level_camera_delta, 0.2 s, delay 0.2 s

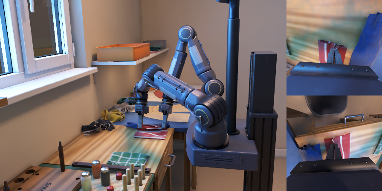R 99 542 1537, -19 94 -28, -24 -32 -92, 4. L -36 547 1562, -8 95 -32, 23 32 92, 4. Base. Camera 1353, -1 23 97, 100 4 0

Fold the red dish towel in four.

R497508491498500501496 L498506494498500501502 B500500500
